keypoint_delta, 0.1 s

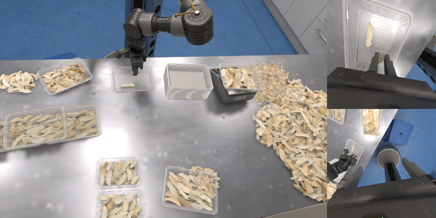R -249 474 860, 0 100 0, -82 0 57, 110. L -8 838 736, 0 100 0, -21 0 98, 16. Camera 892, 13 84 53, 99 -16 0

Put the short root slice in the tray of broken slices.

R500500500 L500497499501500497499500505
